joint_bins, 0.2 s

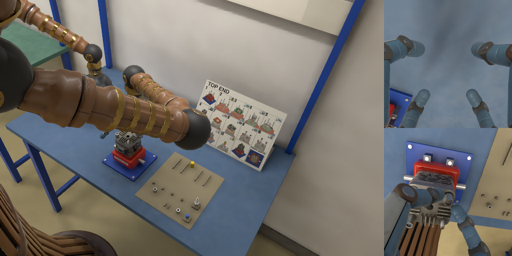R joints 21 59 -107 99 56 -80 -169, 516 64 188, 0 0 -100, -26 -97 0, 22, tips 0 -21 179, 146 0 157, 0 20 179, -146 0 157. L joints 73 70 -129 103 57 -60 -43, 499 396 115, 0 0 -100, -1 100 0, 101, tips 0 60 179, 61 0 179, 0 -60 179, -60 0 179. Torso joints 691. Base. Camera 73 -745 1108, 49 52 -69, 78 -62 9

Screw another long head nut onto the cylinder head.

128 128 128 128 128 129 128 16 128 131 128 128 128 128 128 125 128 128 128 128 128 128 128 128 128 128 128 132 128 128 128 128 128 128 128 128 128 128 128 128 128 128 128 128
